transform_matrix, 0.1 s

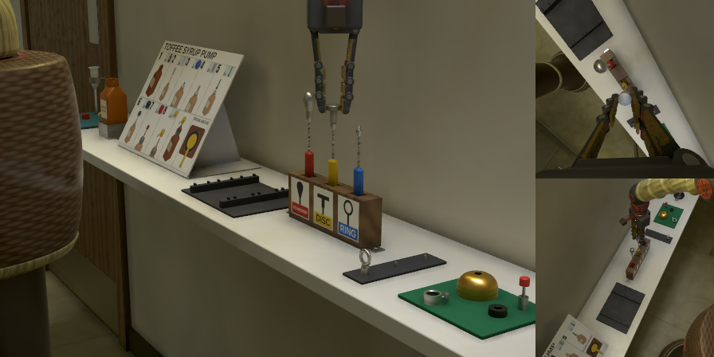R 467 -438 236, 0 0 -100, 69 -72 0, 25. Camera -668 -1382 482, 69 67 -25, 70 -72 -1
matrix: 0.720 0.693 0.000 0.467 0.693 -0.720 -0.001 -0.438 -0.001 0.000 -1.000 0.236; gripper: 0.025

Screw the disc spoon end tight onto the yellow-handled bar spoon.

matrix: 0.955 0.296 0.001 0.468 0.296 -0.955 -0.003 -0.437 0.001 0.003 -1.000 0.233; gripper: 0.000
